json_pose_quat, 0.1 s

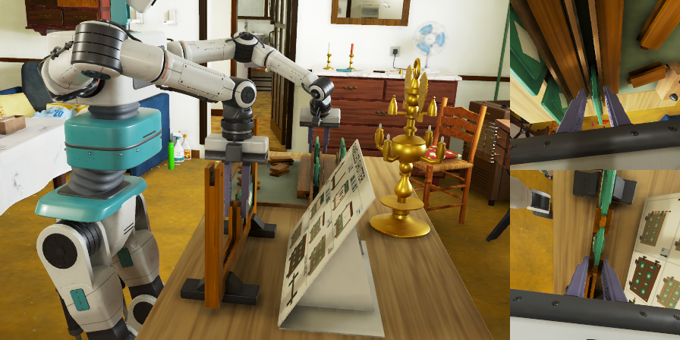R 445 -242 119, 0 0 -100, 100 8 0, 24. L 538 501 85, -5 49 -87, -99 -12 -1, 36. Base. Camera 725 -1309 546, -21 93 -29, 97 23 3
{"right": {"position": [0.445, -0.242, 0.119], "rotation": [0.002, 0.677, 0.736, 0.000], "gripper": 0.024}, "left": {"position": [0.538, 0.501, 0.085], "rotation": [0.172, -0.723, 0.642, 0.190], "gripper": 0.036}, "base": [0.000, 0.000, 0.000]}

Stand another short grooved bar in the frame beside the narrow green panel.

{"right": {"position": [0.445, -0.242, 0.120], "rotation": [0.003, 0.677, 0.736, 0.001], "gripper": 0.047}, "left": {"gripper": 0.000}}
